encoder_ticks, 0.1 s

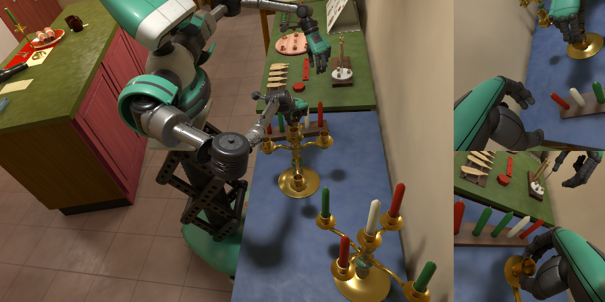R joints 84 32 -100 110 64 -43 21, 398 63 200, 2 1 -100, 41 91 2, 21, tips 13 29 124, 24 65 125, 6 65 125, -10 41 57, -21 41 52. L joints 100 75 -104 97 118 -55 -49, 479 306 274, 0 0 -100, -50 86 0, 42, tips 16 -18 124, 23 -75 125, 6 -75 125, -10 -40 66, -21 -39 60. Torso joints 342. Base. Camera 503 -862 1022, -29 65 -70, 96 20 -22
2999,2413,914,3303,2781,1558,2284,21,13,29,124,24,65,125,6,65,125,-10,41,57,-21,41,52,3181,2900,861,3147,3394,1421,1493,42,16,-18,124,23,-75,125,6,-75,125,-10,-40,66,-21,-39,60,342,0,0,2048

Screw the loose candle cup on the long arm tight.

2954,2400,946,3355,2566,1422,2621,6,21,68,105,21,46,117,5,46,116,-10,43,57,-21,41,51,3182,2901,862,3147,3394,1420,1493,42,16,-18,124,23,-76,125,6,-75,126,-10,-41,65,-21,-39,60,341,0,0,2048
